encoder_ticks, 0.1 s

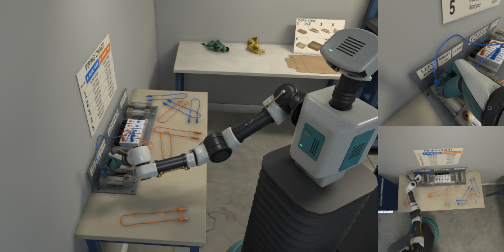R joints 46 14 39 -33 -48 112, 690 -471 933, 65 0 -76, 0 -100 1, 0, tips 15 36 124, 16 57 125, 6 45 63, -10 43 56, -22 42 51. Torso joints 399. Base. Camera 762 455 1864, -36 -70 -61, -90 45 2
2567,2202,2496,1671,1503,3320,0,15,36,124,16,57,125,6,45,63,-10,43,56,-22,42,51,399,0,0,2048

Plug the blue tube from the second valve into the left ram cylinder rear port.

2567,2202,2496,1672,1502,3318,0,17,58,115,20,35,115,6,45,63,-10,43,55,-22,42,51,399,0,0,2048
